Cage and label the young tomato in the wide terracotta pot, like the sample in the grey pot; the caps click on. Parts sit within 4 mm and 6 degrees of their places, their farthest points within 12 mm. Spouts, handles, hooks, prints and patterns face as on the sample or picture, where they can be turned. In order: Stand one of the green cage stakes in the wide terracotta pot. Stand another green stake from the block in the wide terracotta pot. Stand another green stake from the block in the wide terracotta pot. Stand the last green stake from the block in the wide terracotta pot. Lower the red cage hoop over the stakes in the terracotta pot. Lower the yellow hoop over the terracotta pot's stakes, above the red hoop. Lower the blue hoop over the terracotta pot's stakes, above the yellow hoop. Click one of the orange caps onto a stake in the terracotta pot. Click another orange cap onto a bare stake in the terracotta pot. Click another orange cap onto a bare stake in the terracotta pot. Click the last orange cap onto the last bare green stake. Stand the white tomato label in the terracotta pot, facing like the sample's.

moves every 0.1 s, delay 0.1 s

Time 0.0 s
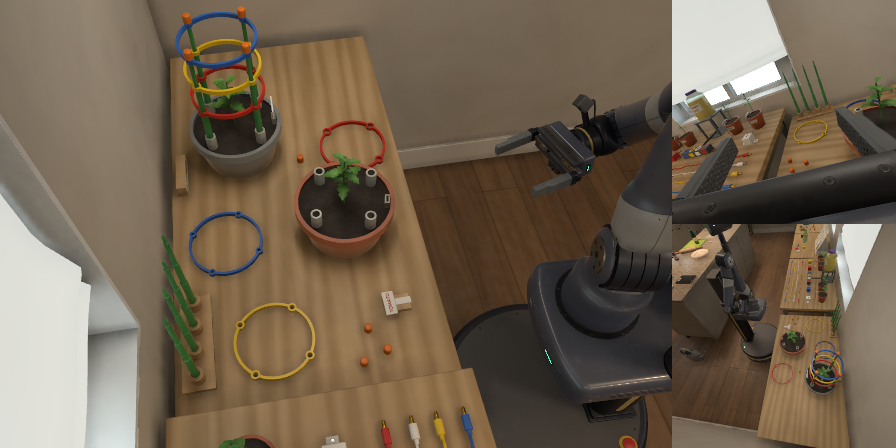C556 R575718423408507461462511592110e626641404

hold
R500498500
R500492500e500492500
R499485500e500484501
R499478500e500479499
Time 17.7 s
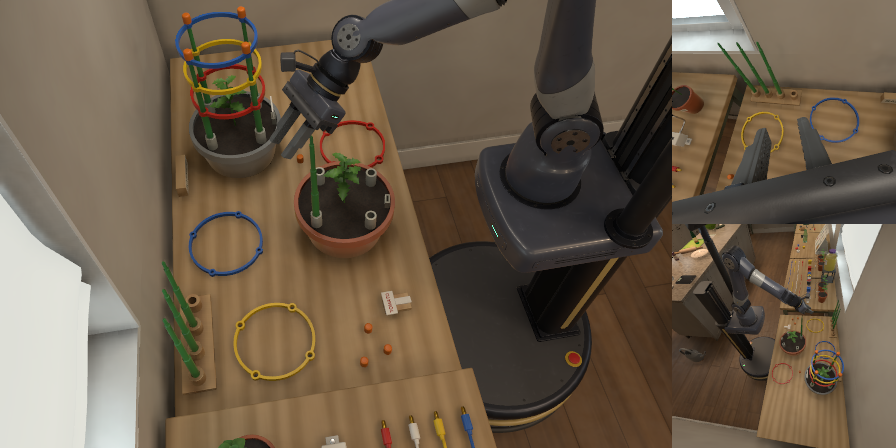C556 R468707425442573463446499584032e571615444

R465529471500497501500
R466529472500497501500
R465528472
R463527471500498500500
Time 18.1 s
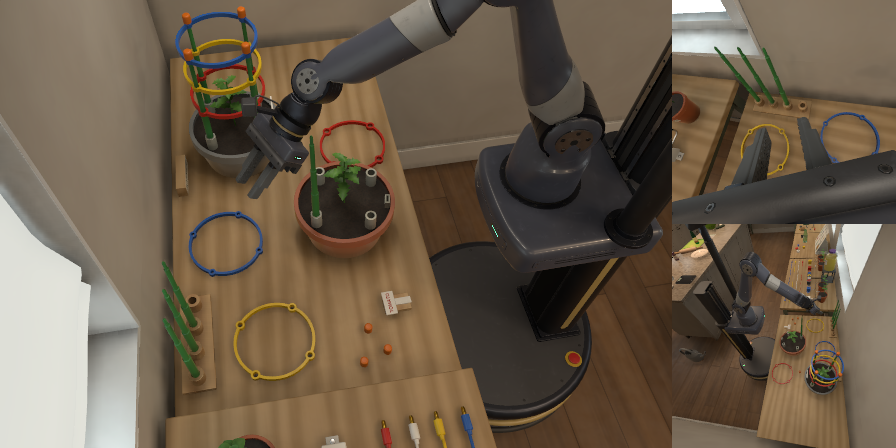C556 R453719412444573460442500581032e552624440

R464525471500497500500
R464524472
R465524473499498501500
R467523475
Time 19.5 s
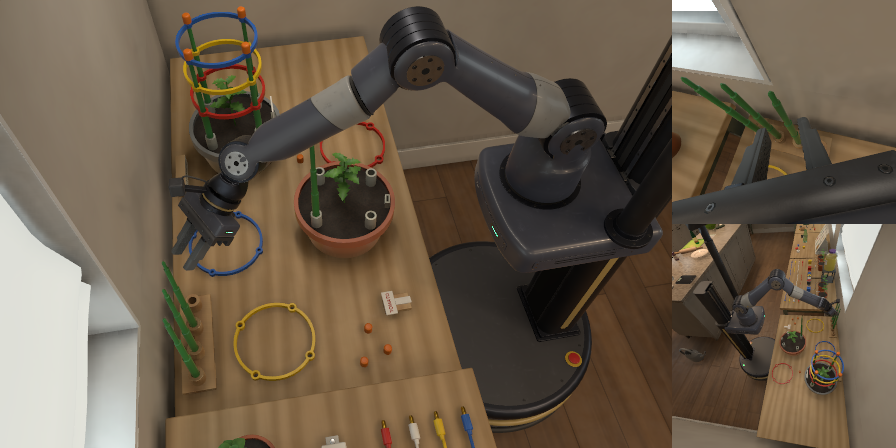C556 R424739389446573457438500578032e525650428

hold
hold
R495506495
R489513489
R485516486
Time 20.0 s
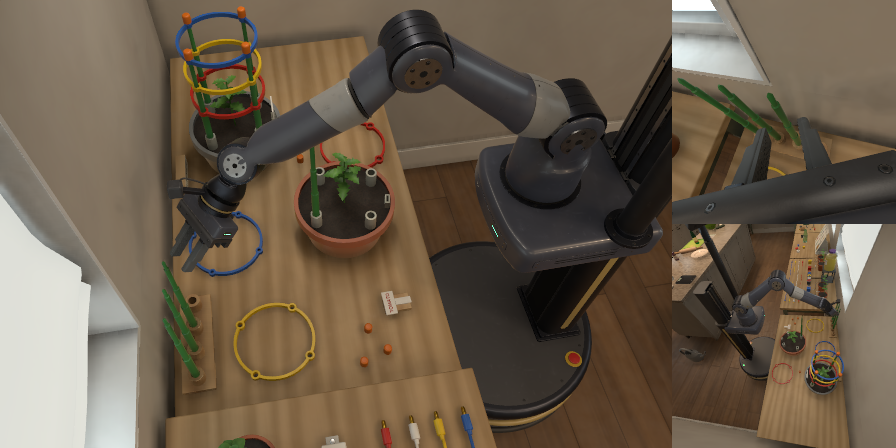C556 R423741387446573457437499578032e524651428

R485513487
R488510489
R490508492
R494504496
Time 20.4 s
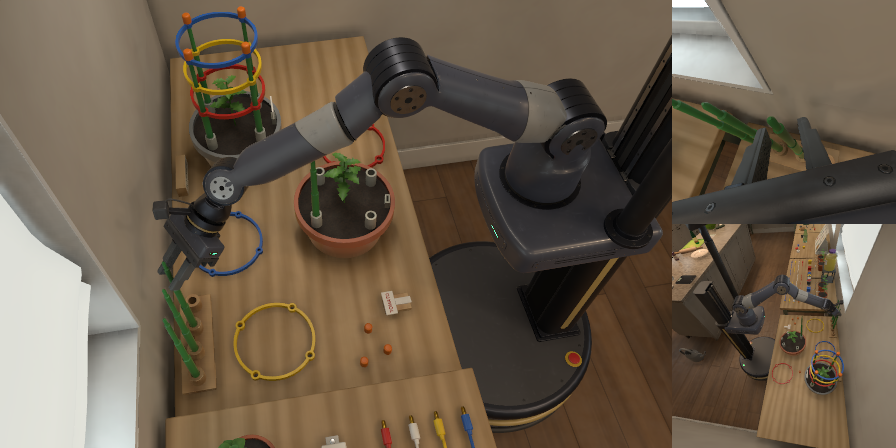C556 R416747382446573457437500578032e519661425

R498500499
hold
R501499501500500500468
R501499501
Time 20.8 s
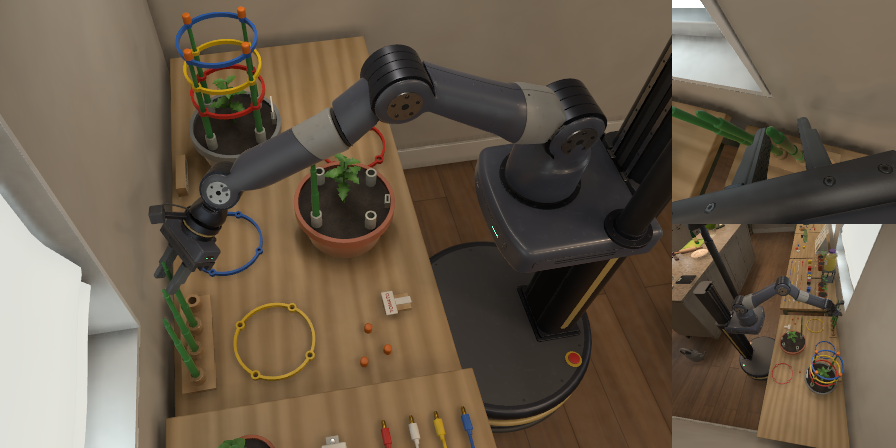C556 R415748381446573457437499578032e518663424

hold
hold
hold
hold
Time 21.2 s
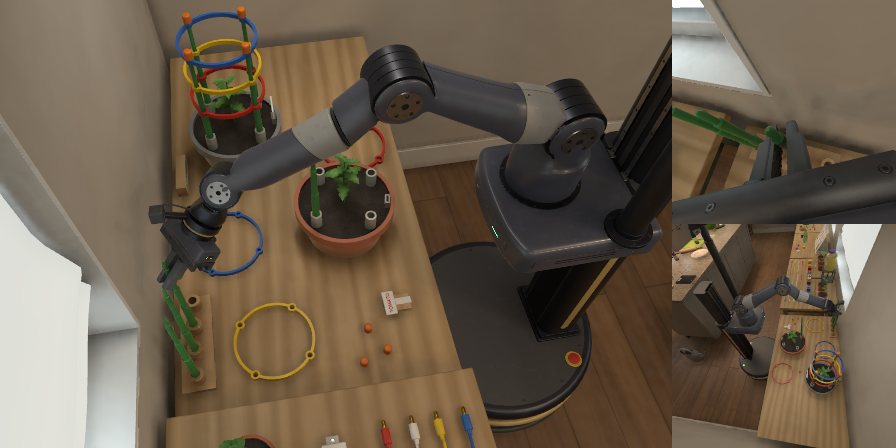C556 R415748381446573457437499578008e518663424

R501497501
R501488501
R501476501
R501467501
R501463501
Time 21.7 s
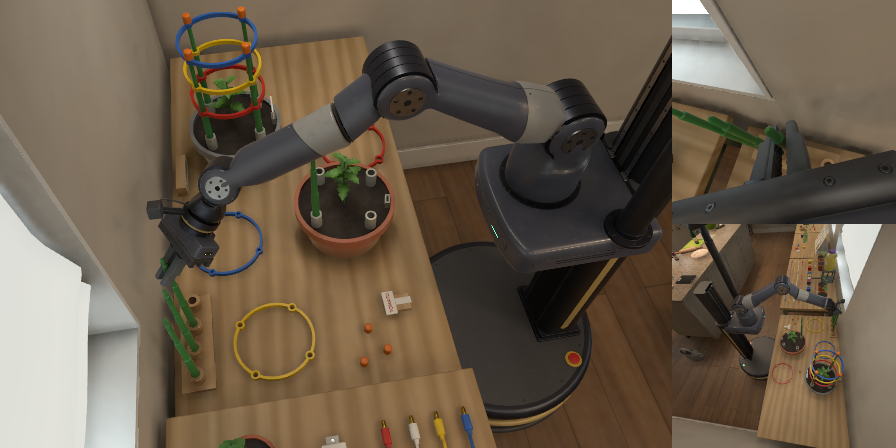C556 R415743381446573457437500578008e519661424

R501468501
R501476500
R501487500
R501496500
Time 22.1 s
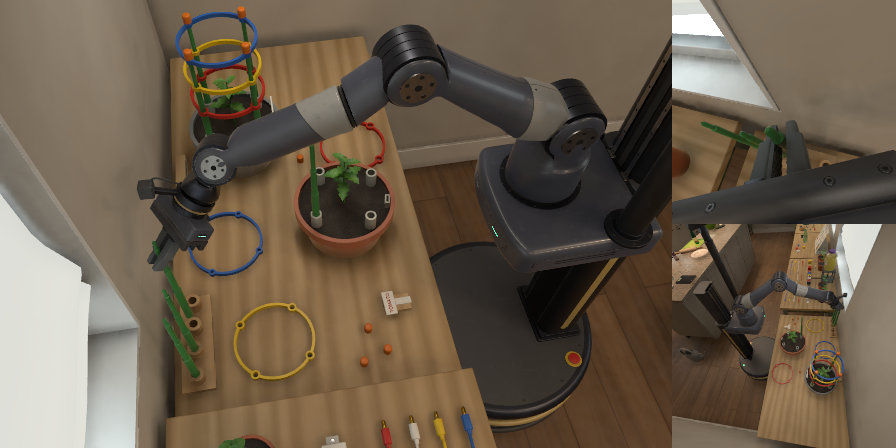C556 R415730381446573457438499578008e523655425

hold
R501499501
R502498503
R508494512500501500500
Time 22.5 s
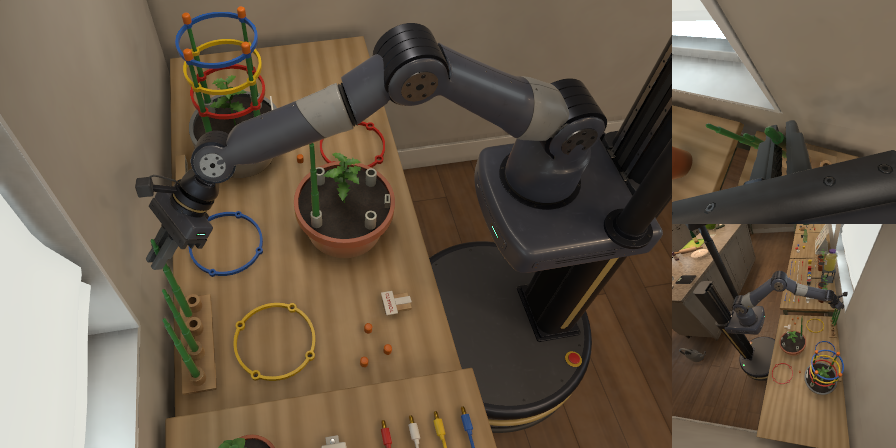C556 R415729381446573457437500578008e523654425

R515490522500502500500
R524485532500503500500
R530484539500505500500
R532483542500505500500
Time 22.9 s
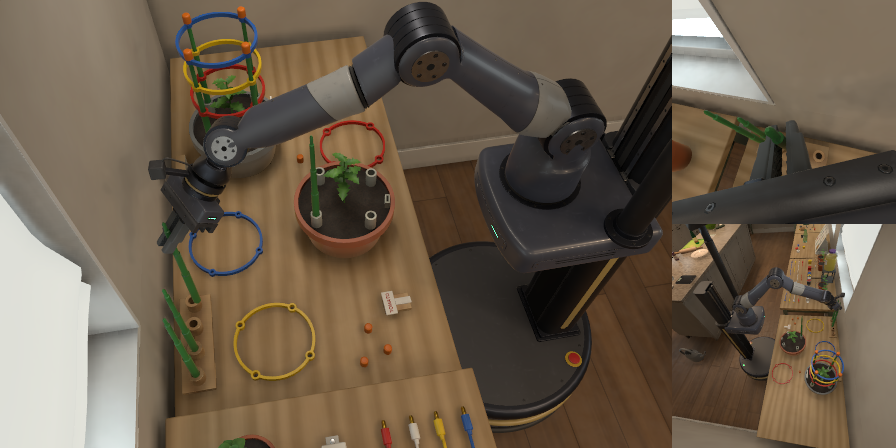C556 R421726390445573459440499580008e528646429

R532483543500505499500
R532483544500506499500
R533485544500506500500
R534487543500507500500
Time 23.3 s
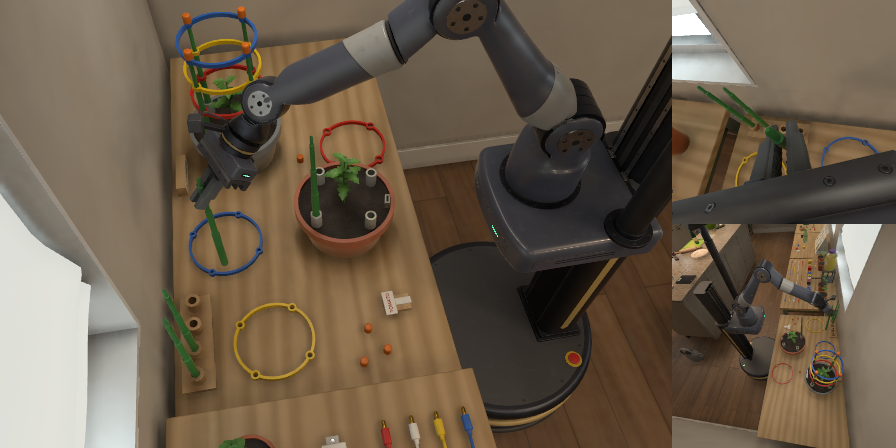C556 R434718408442573464447500585008e541632437

R535488544500507500500
R536489543500507500500
R536490543500508500500
R537491542500508499500
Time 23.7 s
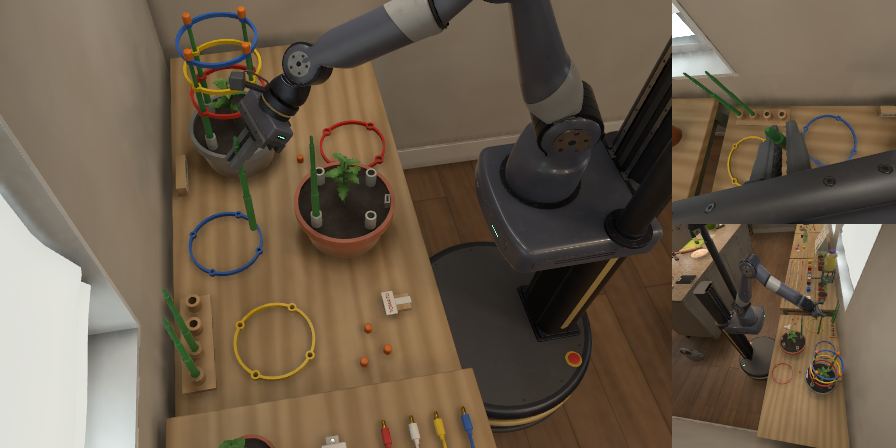C556 R449713427438572470456500590008e555622444

R537492542500509499500
R537492542500509500500
R538493542500508500500
R537494541500508500500
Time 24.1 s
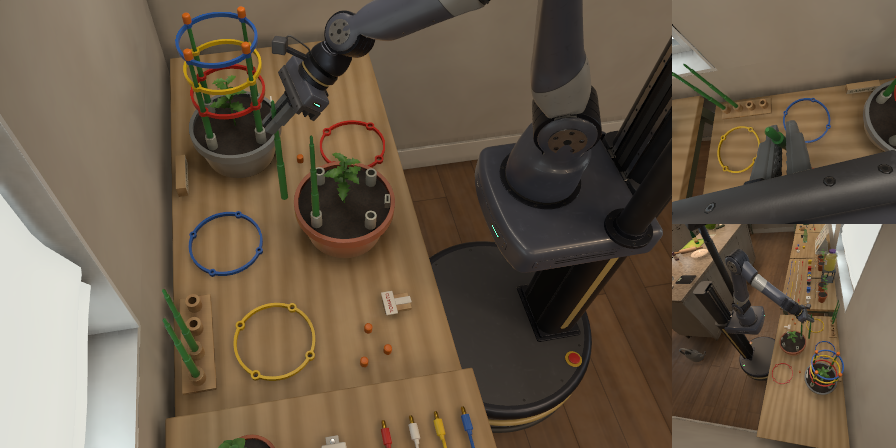C556 R465710445435572478468500595008e569616448

R534495536500506500500
R526498527500504499500
R517501518500503499500
R508507509
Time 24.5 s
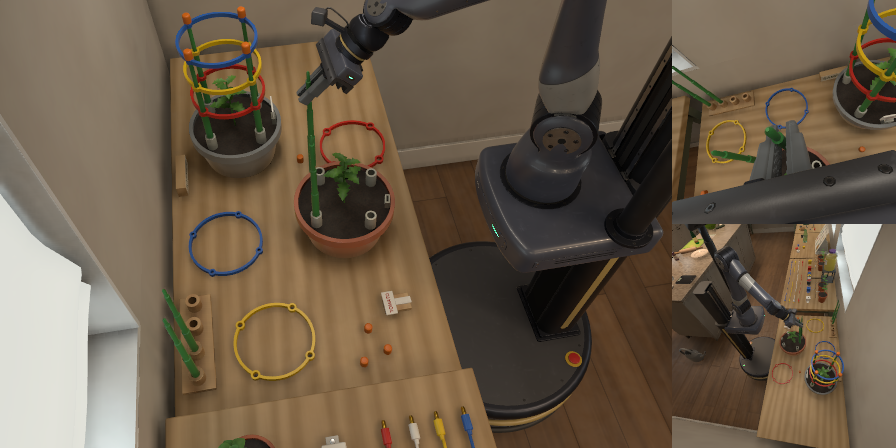C556 R479708461433572483477500597008e581612449

R502511503
R499508501
R500503500
hold
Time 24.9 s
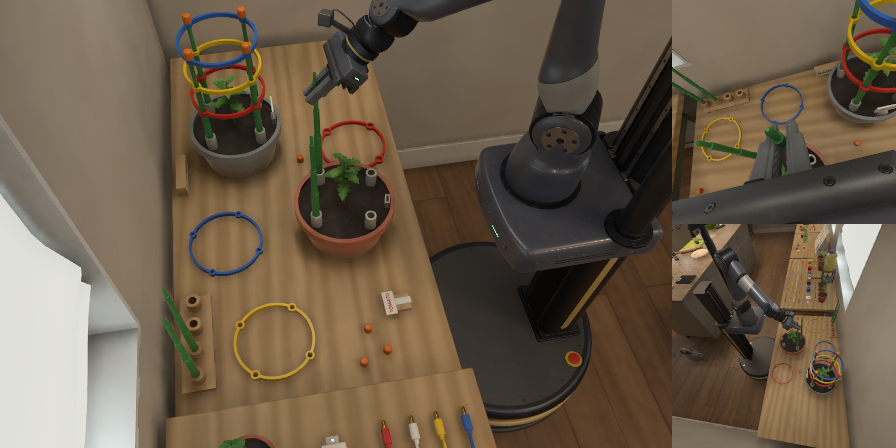C556 R481711463433573484478501598008e580613450

hold
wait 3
R499500500
hold
hold
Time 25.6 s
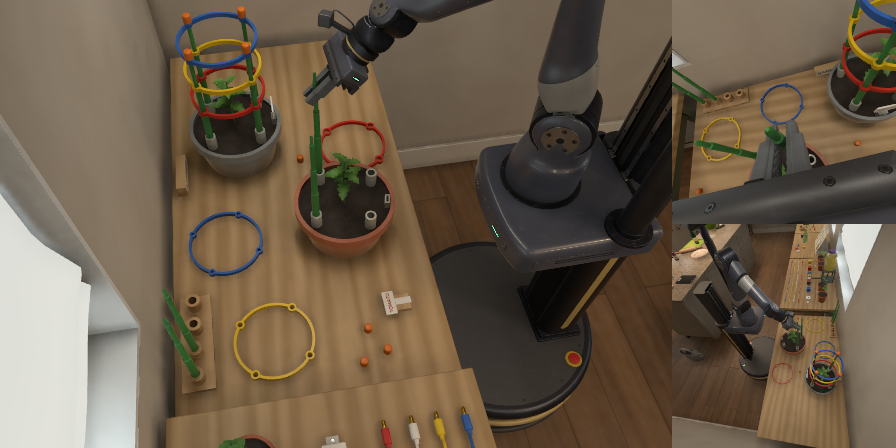C556 R481711463433573484478501598008e580613450

R501499500
hold
R501502503
R500506510
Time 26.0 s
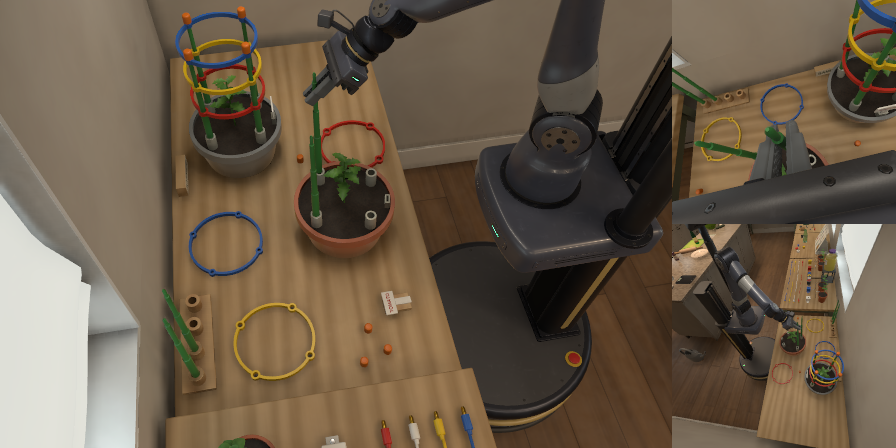C556 R481711463433573484478501598008e580613450

R500508512
R501509508
R501508502
R500507501
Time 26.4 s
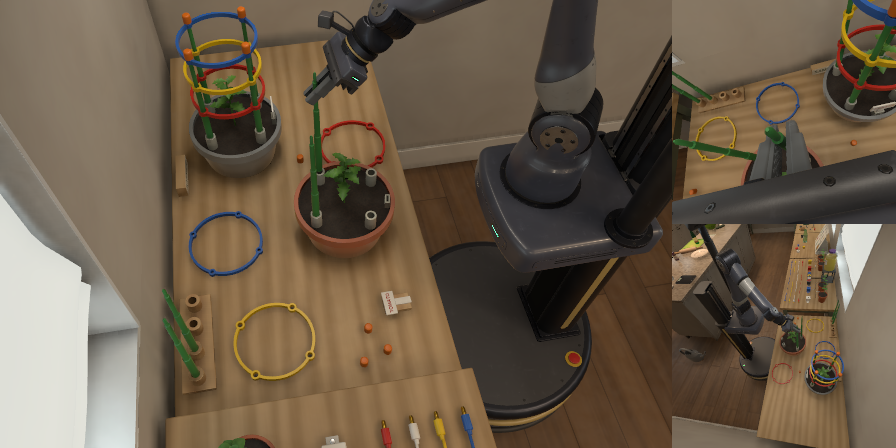C556 R481715467433573484478501598008e577614452

R500508500
R501510500
R501510500
hold
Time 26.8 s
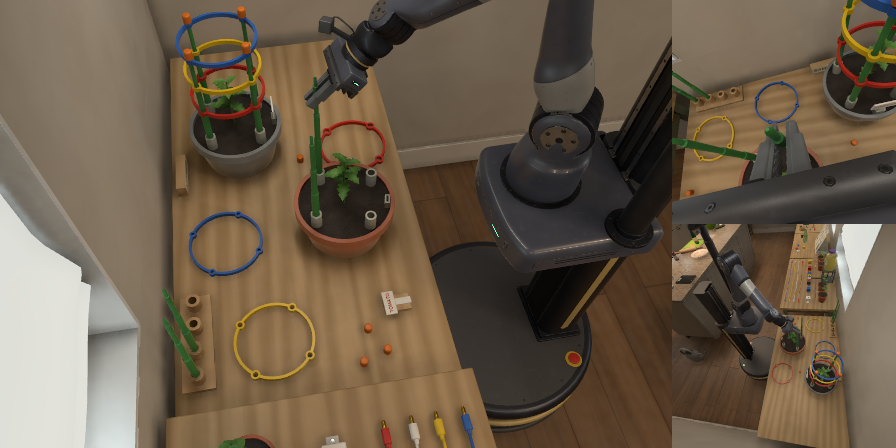C556 R481718467433572484478500598008e575614453

hold
hold
R500509499
R500515499
R500519499
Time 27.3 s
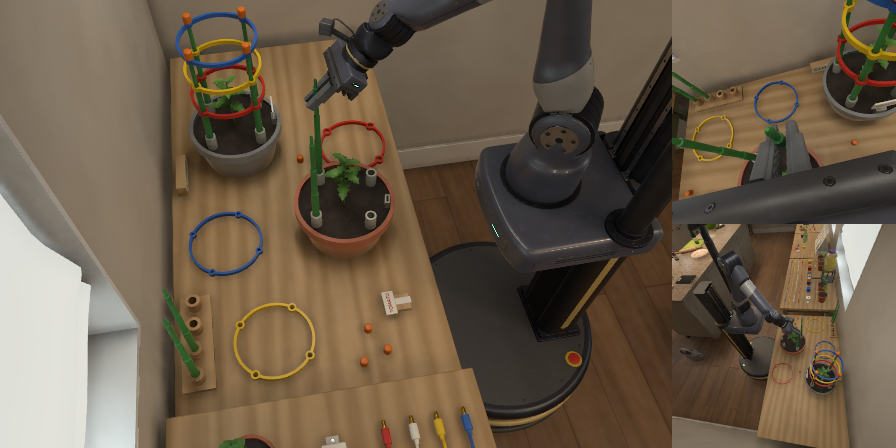C556 R481719467433572484478501598008e573615454

R500518500
R500517500500500500500
R500516500
R500511499
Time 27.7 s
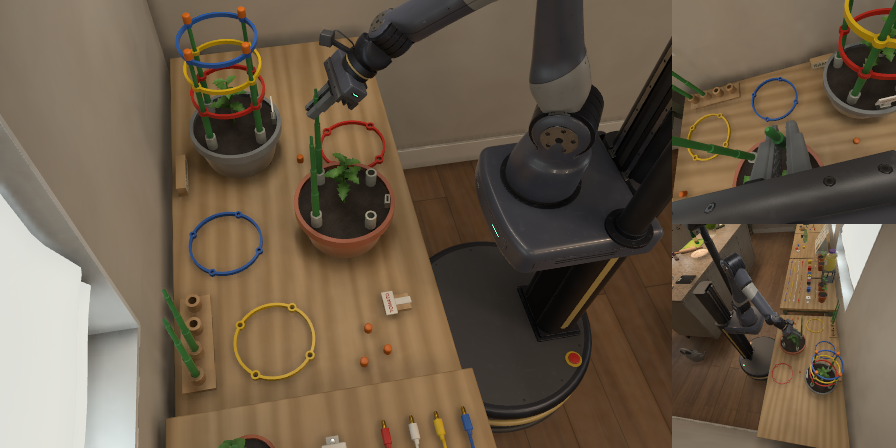C556 R481725467433572484478501598008e569617456

hold
hold
hold
R500504500
R500500499500500499510
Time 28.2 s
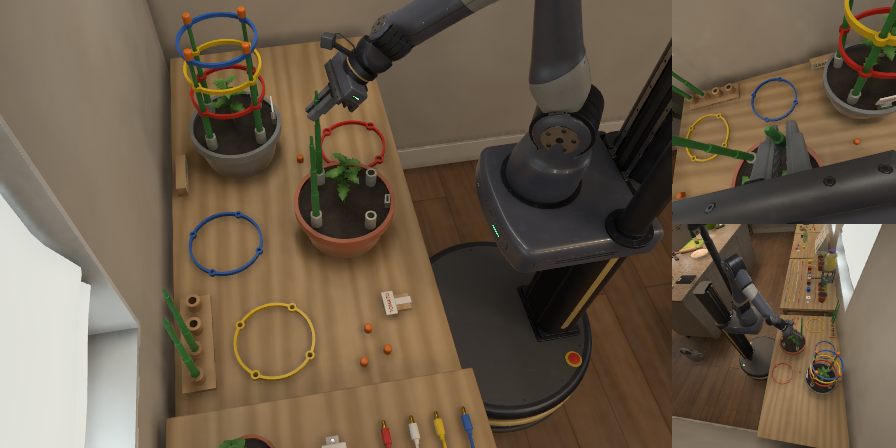C556 R481726467432572485478500598008e568617456

hold
hold
R501499500
R503498501500500500514
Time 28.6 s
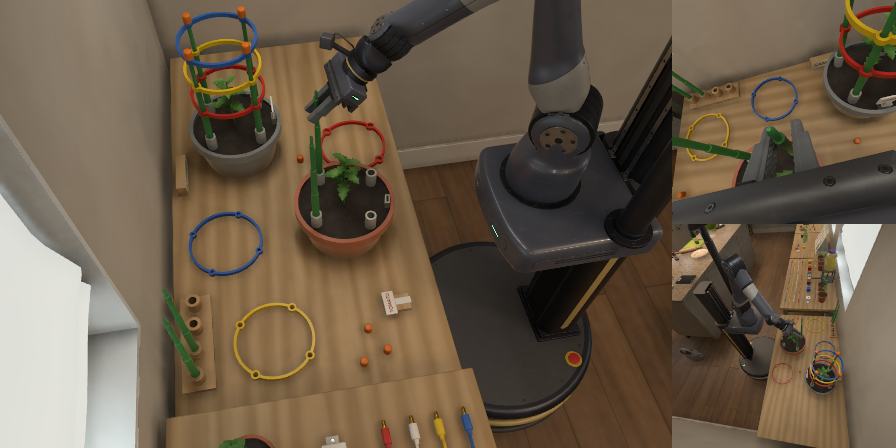C556 R481726467433572485478500598018e568617456

R512495503
R521490504500499500500
R526486503
R525483499500499500500
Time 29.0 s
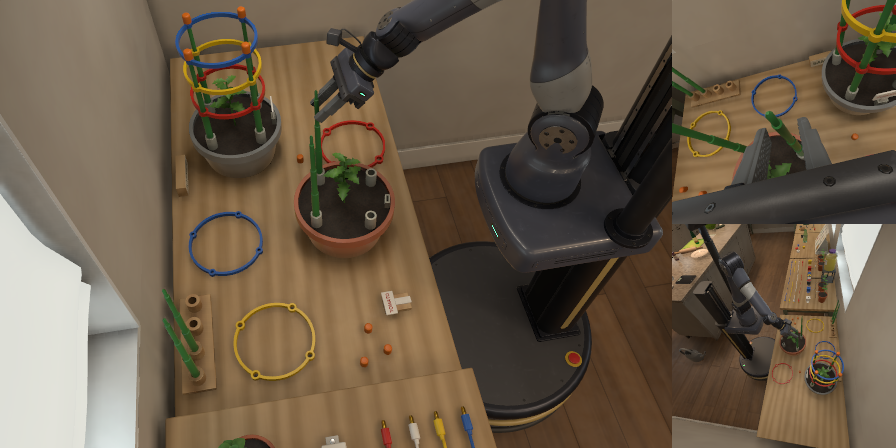C556 R486724468433572484478500597032e573615455

R519475487500498499500
R512467474500496499500
R501466464500494500500
R491470458500493500500
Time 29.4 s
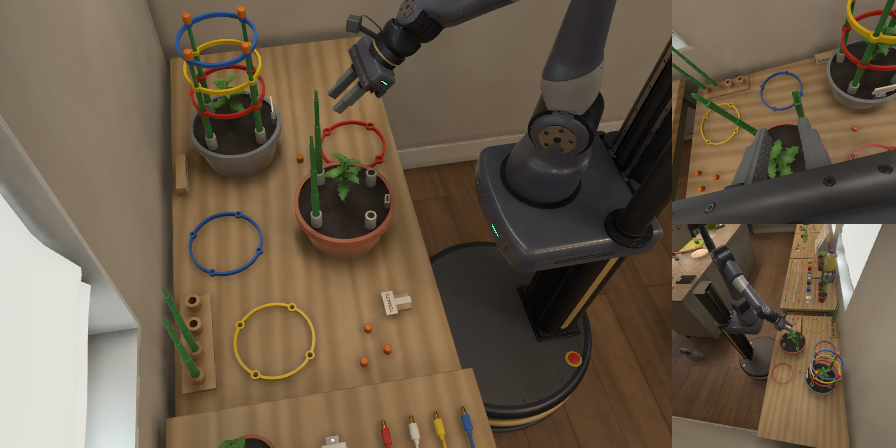C556 R494713463434573482475500597032e588611448

R481478455500492500500
R475484454500491500500
R470493456500491500500
R466499458499491500500
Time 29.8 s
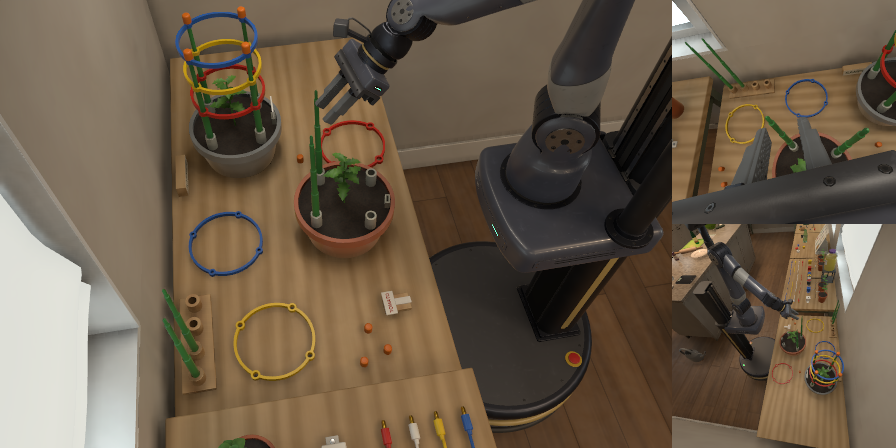C556 R486702441436573474462500592032e589611444

R463506459499491500500
R463510462500491500500
R462514464500492501500
R462518465499494501500
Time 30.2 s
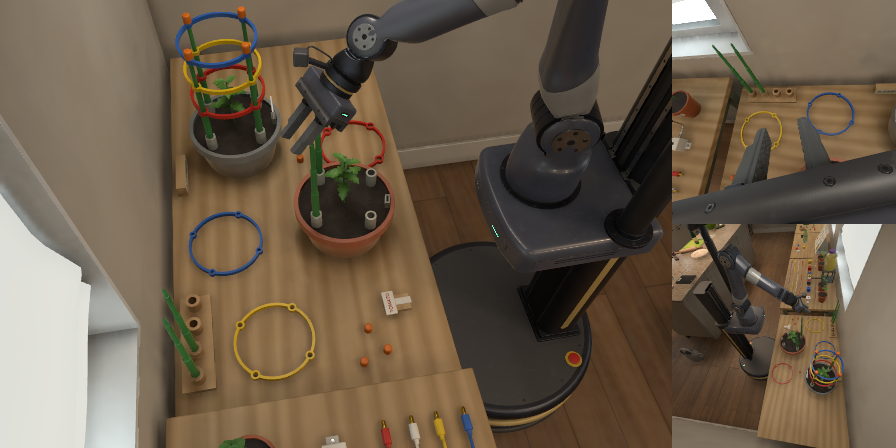C556 R472705426440573467451500587032e577613443

R462521466499495500500
R464522467499495500500
R465524468500495501500
R465525468500495501500
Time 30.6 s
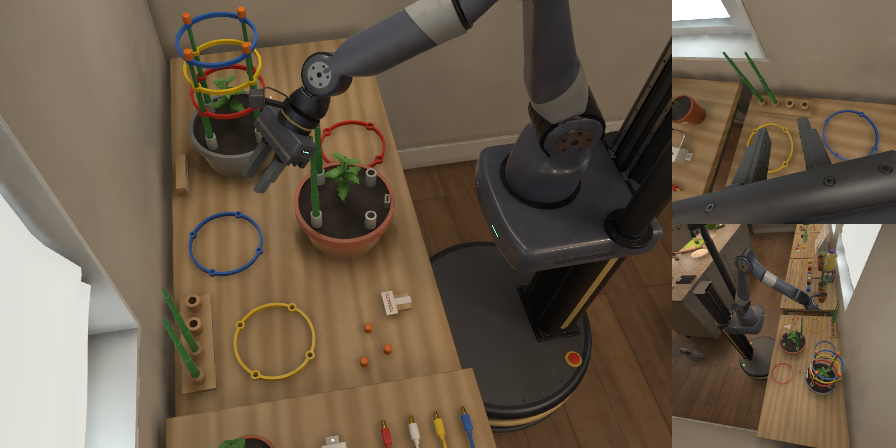C556 R456713410443573462444500583032e558620439

R465527468500496500500
R467528468499496500500
R468528466499495501500
R470528466500495501500
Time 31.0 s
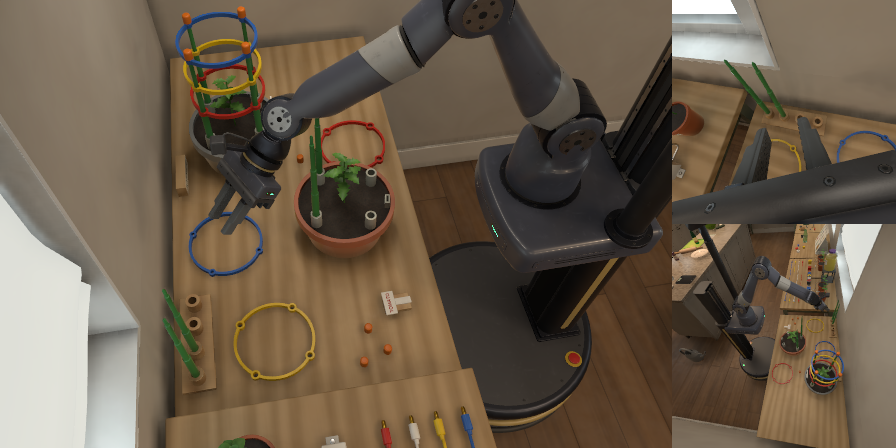C556 R442724395446573458438500579032e541632433

R473527466500496500500
R476525467500497500500
R482519473499497501500
R489513481499498501500
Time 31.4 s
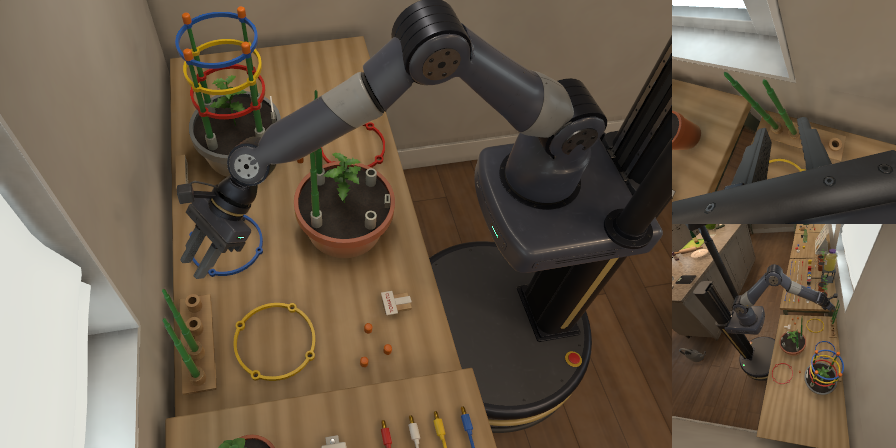C556 R429736380449573455433500574032e528647425

R495506491
hold
R500499501
hold
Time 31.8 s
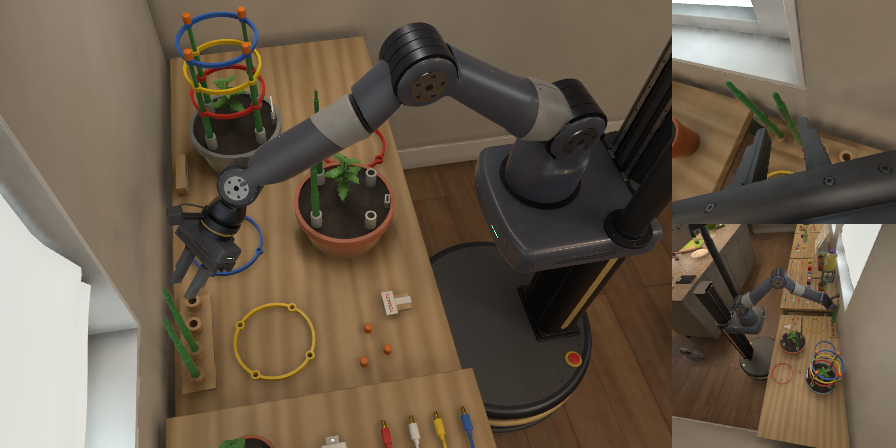C556 R426739374449573453432500573032e525652422

R500501501
R495507497
R489513493
R486515490
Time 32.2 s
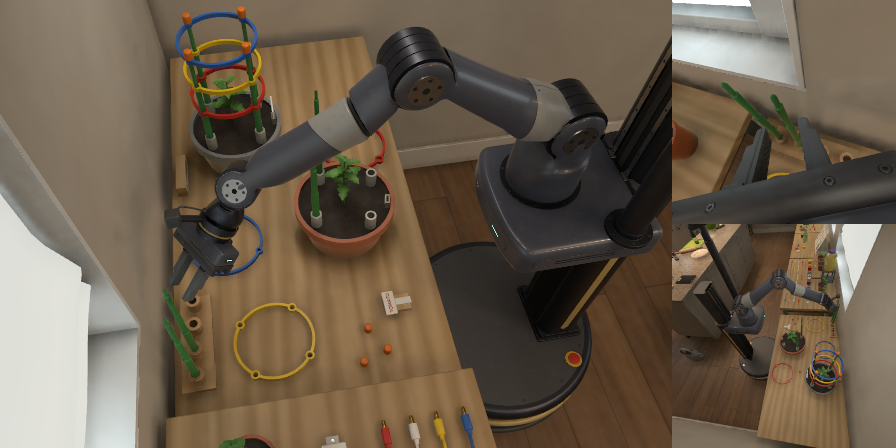C556 R425742373449573453432500573032e524654422

R486512489
R488510490
R490508491
R495503495
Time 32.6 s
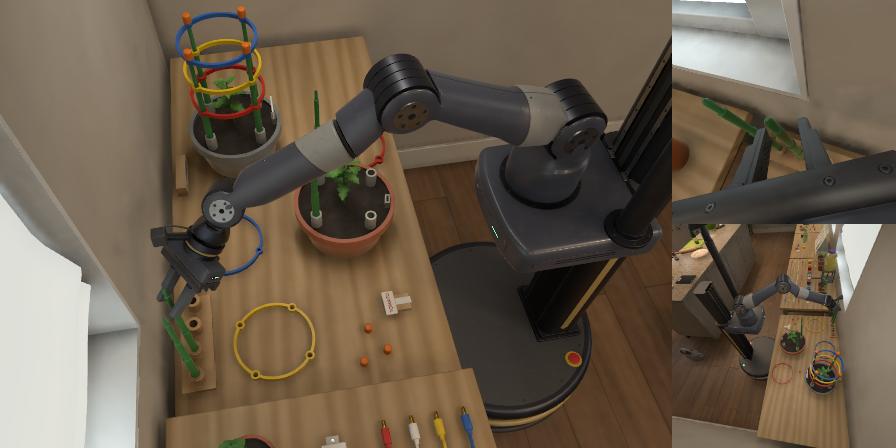C556 R418748368450573453432500573032e519663419

R499500499
hold
R501499501500500500468
hold
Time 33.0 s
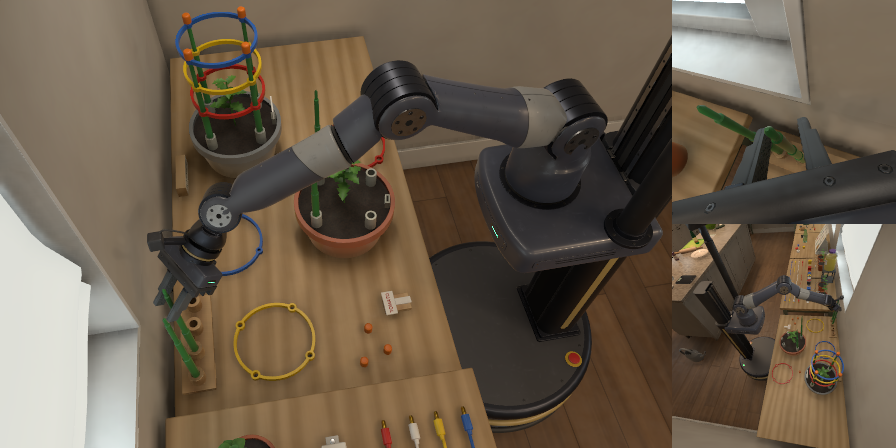C556 R418748367449573453432500573032e519666418

hold
hold
hold
hold
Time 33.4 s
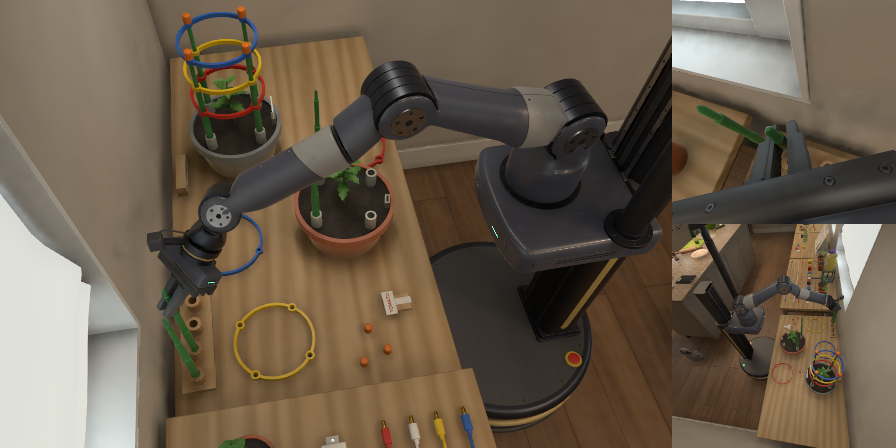C556 R418748367449573453432500573009e519666418

R501493501
R501482501
R501471501
R501464501
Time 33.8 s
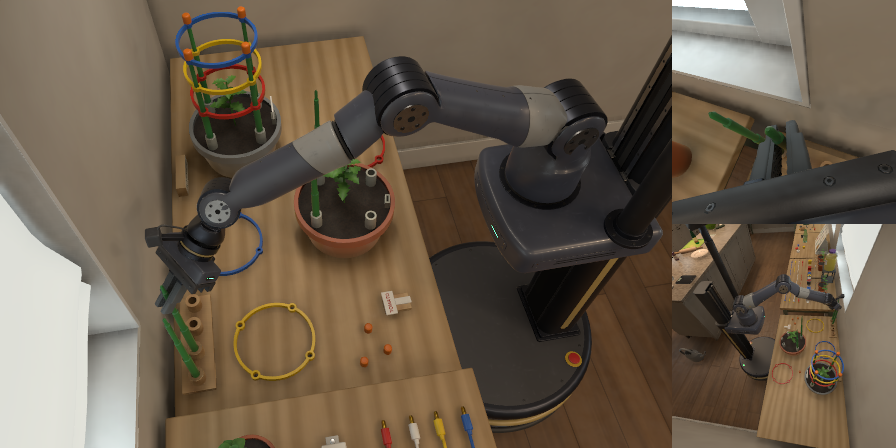C556 R418744367450573453432500573008e519664418

R501464501
R501471501
R501482501
hold
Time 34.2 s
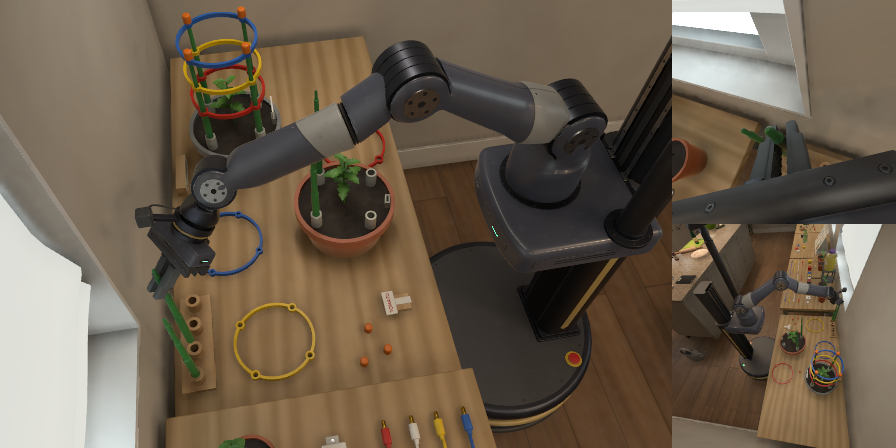C556 R417730367449573453432500573008e522657419

R501498500
hold
hold
hold
hold
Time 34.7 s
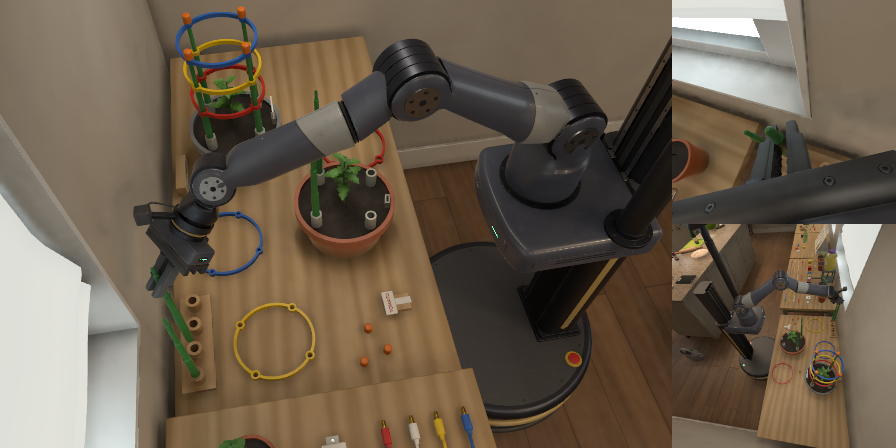C556 R418729367449573453432500573008e523657419

R501498502
hold
hold
hold
R512496508
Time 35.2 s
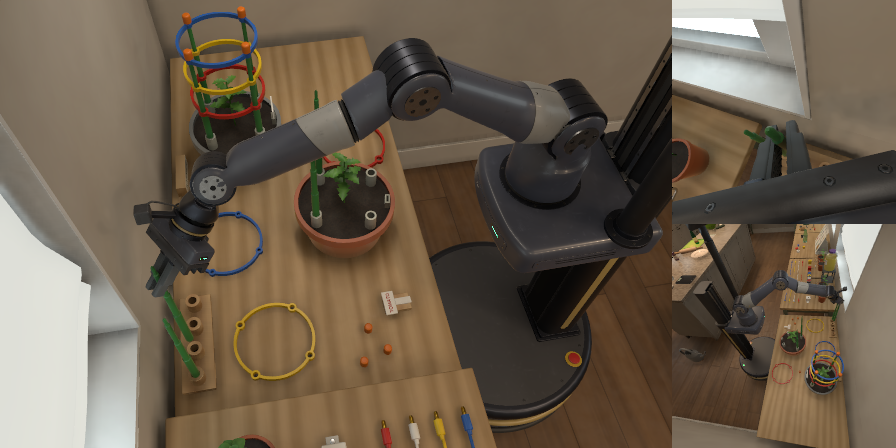C556 R418729367450573453432500573008e523657419

R524492515500501500500
R534487522500502500500
R540486527500502500500
R543484529500503500500
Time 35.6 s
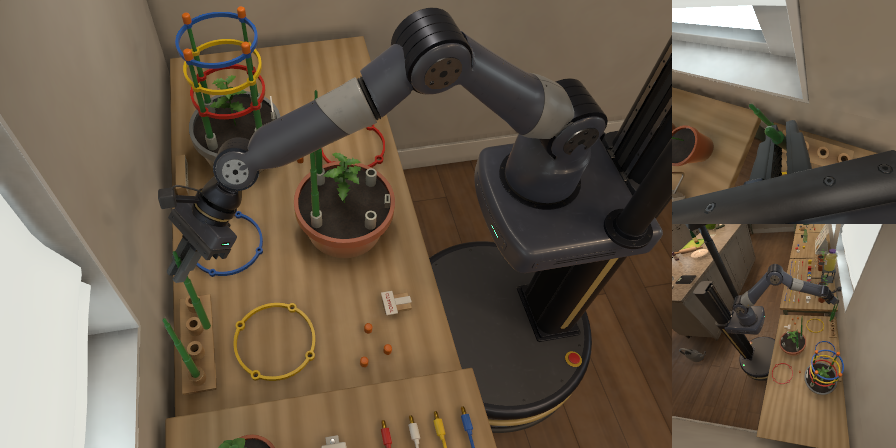C556 R431725376448572454434499575008e533641424

R544484529500503499500
R545483529500503499500
R544483529500503500500
R545483530500503500500
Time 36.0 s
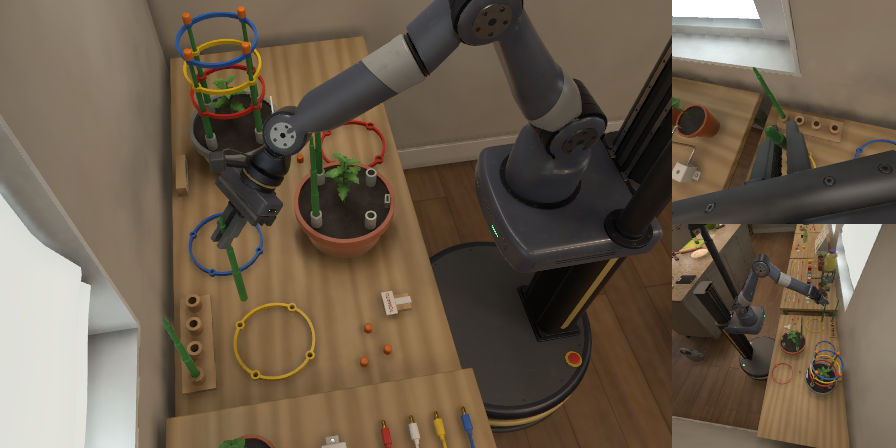C556 R447719387446572457437500578008e544630429

R545484530500503500500
R545485530500503499500
R545486529500503499500
R545487530500504500500
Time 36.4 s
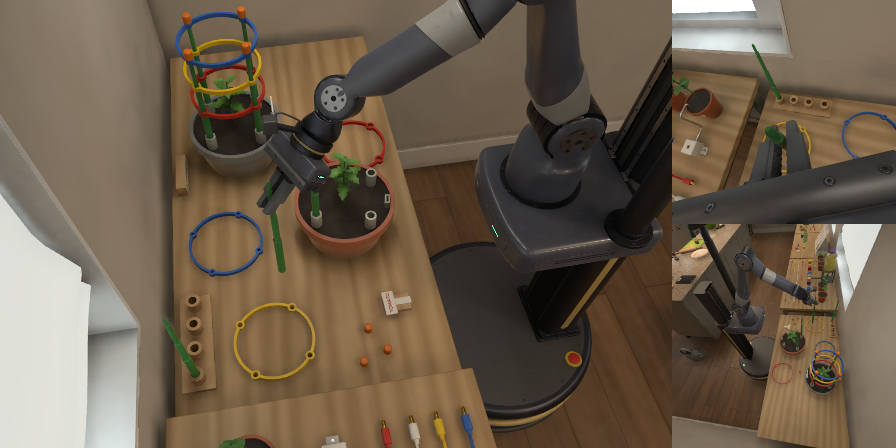C556 R467712400444572459441500580008e562618436

R545489530500505500500
R545491530500505500500
R545493530500505500500
R546494531500506499500
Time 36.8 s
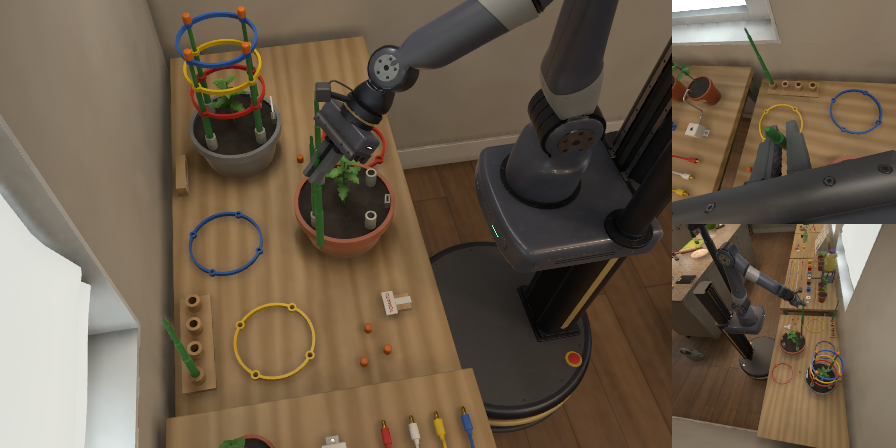C556 R486708413441572463447500585008e583612441

R546496531500506499500
R543499530501504500500
R539501527501503500500
R529503521500503499500
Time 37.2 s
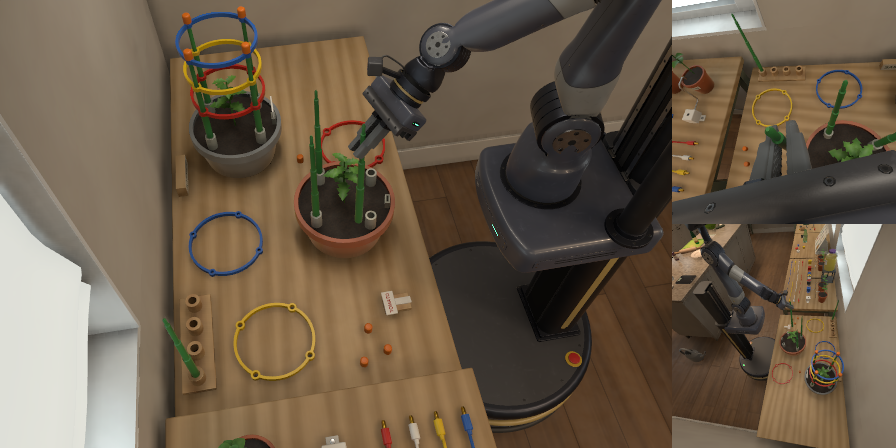C556 R505706426438572468453499588008e605611442

R519506513
R508510507
R502512503
R499508501
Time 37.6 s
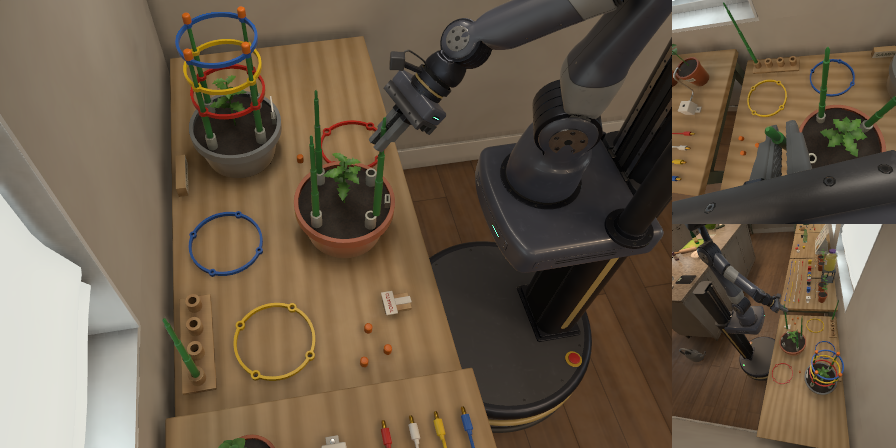C556 R513710431438572469455500589008e612611440

hold
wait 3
R500500500
R499500500
hold
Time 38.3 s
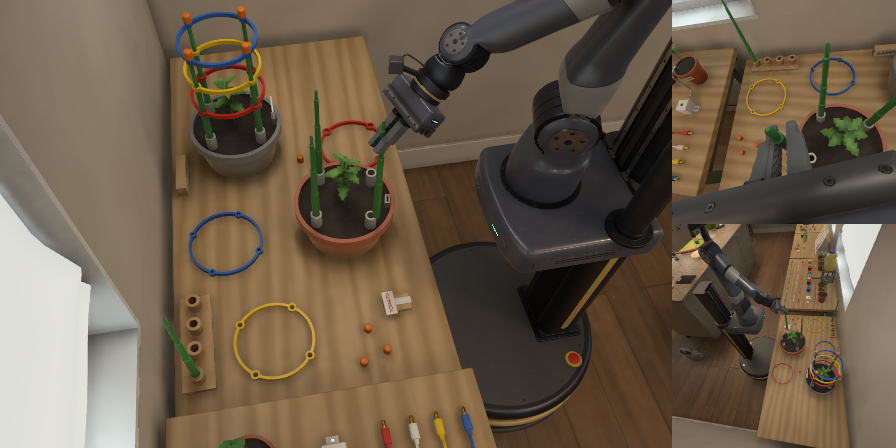C556 R513711431439572469455500589008e610611441

R499500500
hold
hold
R496504507
R493508513
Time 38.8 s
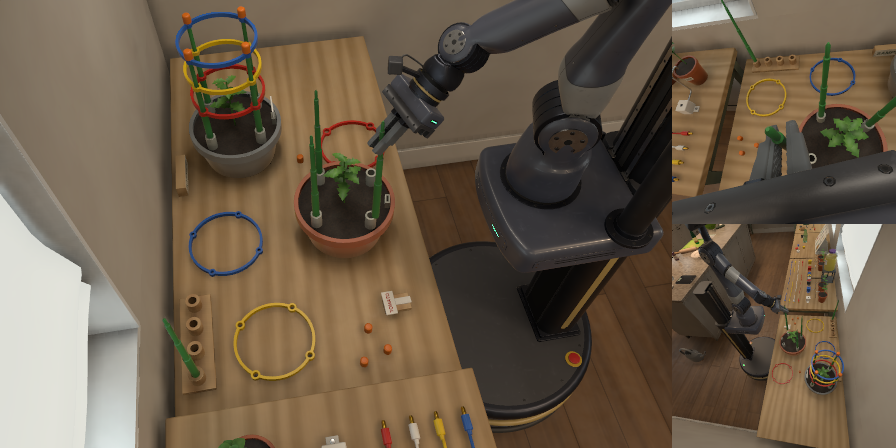C556 R512711431439572469455500589008e609611441

R493510512
R497509506
R500509502
R500509500
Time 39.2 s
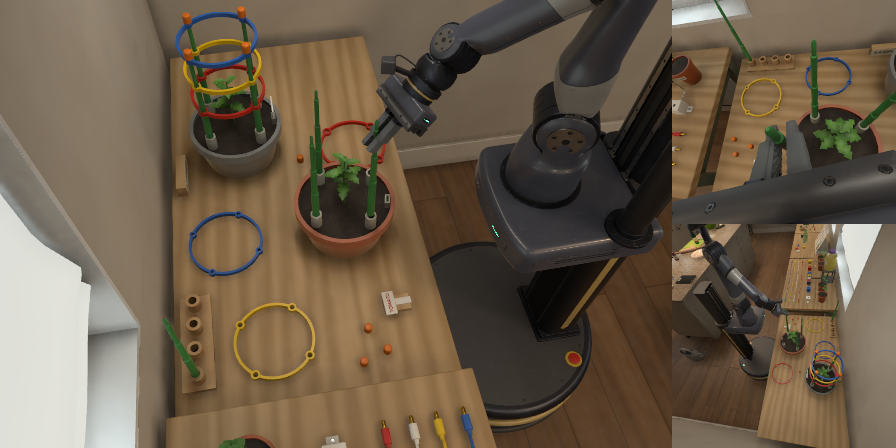C556 R510715435439572469455500589008e602610442

R500510500
R500512500500500501500
R499510500
R499506500
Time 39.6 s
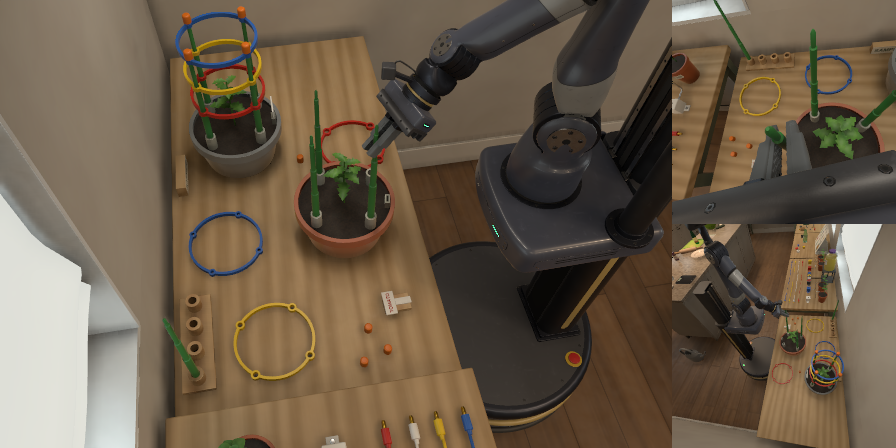C556 R510718435438572469455500589008e598610442

hold
hold
R500511500
R500519500
